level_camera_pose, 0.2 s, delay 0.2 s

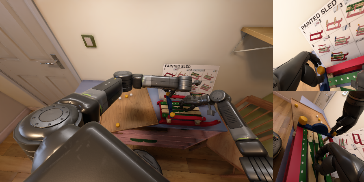R 345 579 337, 0 100 1, -83 -1 56, 15, tips 15 32 124, 24 63 125, 6 63 125, -10 40 66, -22 39 59. L 231 510 426, 1 100 0, 18 0 -98, 32, tips 15 -23 124, 24 -70 125, 6 -70 125, -10 -40 66, -22 -39 59. Base. Head 34 49. Camera 658, 0 75 66, 100 0 0
R586645334500600501417499556015t500500500i500500500m500500500r500500500l500500500 L558627357501600500518500402032t500500500i500500500m500500500r500500500l500500500 B500500500 E500500

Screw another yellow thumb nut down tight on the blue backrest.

R587649333499600500417499556024t497491502i500499500m501500500l500500499 L558628357501600500513500401022t500495500i500504500m500506500 E499500
